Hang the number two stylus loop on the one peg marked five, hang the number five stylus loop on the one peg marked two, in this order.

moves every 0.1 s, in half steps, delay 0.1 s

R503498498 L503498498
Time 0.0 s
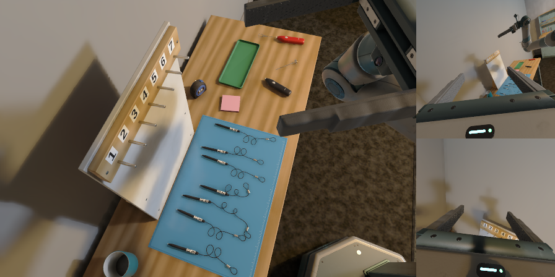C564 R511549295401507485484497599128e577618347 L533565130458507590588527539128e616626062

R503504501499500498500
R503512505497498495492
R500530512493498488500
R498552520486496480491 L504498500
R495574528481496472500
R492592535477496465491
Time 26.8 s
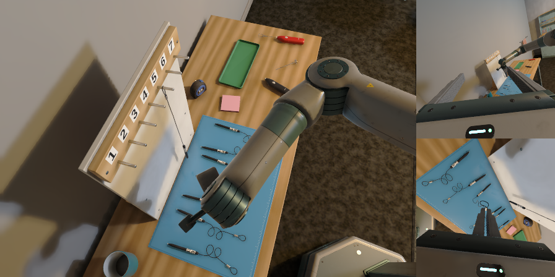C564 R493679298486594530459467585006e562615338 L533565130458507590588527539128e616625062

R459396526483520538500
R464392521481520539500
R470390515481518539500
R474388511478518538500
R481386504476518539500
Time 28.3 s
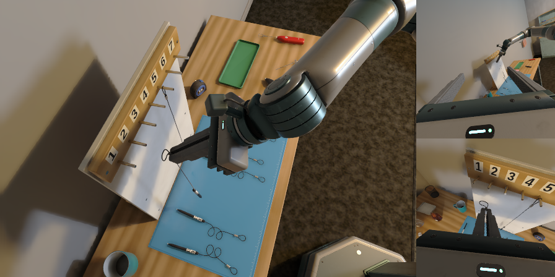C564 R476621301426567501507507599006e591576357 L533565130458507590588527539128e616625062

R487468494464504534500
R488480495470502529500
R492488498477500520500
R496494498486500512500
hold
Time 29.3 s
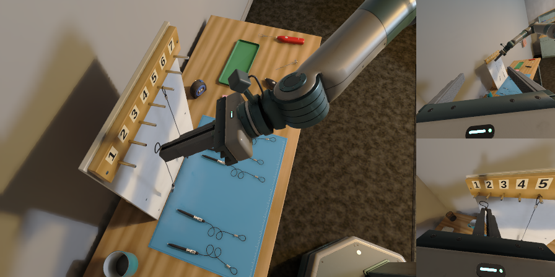C564 R473616300412546488505534594006e600571359 L533565130458507590588527539128e616625062

hold
hold
R505496497
hold
hold
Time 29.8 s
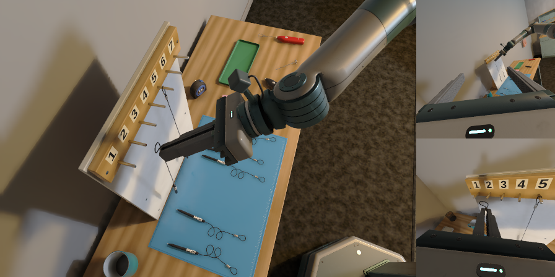C564 R473616300412546488505534594006e600571359 L533565130458507590588527539128e616625062

hold
hold
hold
hold
hold
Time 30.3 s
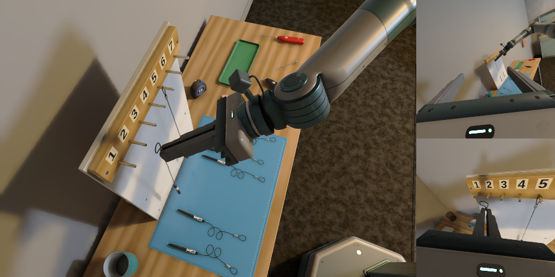C564 R473615300412546488505534594006e600571359 L533565130458507590588527539128e616625062

hold
hold
hold
hold
hold
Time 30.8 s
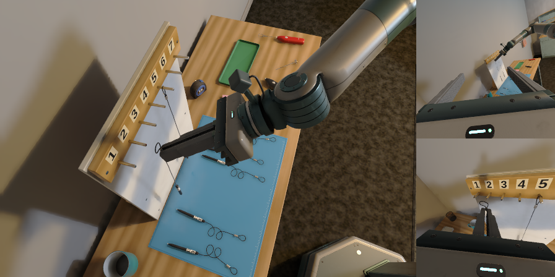C564 R473615300412546488505534594006e600571359 L533565130458507590588527539128e616625062

hold
hold
hold
hold
hold
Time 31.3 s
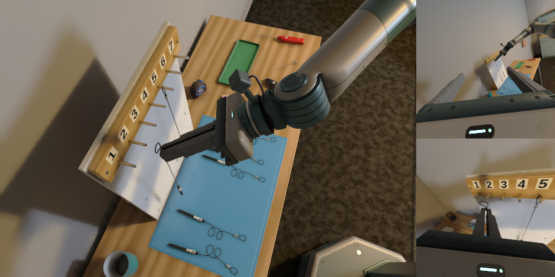C564 R473615300412546488505534594006e600571359 L533565130458507590588527539128e616625062

hold
hold
hold
hold
hold
